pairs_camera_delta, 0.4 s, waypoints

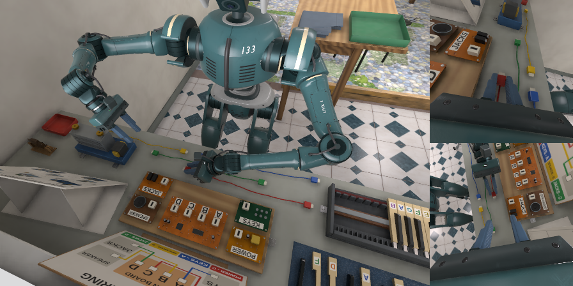R -269 -30 737, 52 64 56, -33 76 -56, 38. L -99 98 863, -74 15 66, 32 -78 54, 19. Base. Camera 770, -5 -61 -79

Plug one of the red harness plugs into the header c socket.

R: position x=+0 y=+0 z=+0 | L: position x=-53 y=-54 z=+8 rotation rx=+15.9 ry=-2.0 rz=-17.1 grip=-10 | base forward=+0 left=+0 turn_left=+0.0
